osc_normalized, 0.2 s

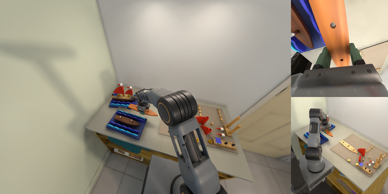R 465 330 930, 12 -1 -99, 98 -13 12, 53. Base. Camera 18 189 1555, 67 19 -71, 27 -96 0

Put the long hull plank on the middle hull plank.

[-0.189, 0.218, 0.049, -0.006, -0.006, 0.034, 0.08, 0.000, 0.000, 0.000]
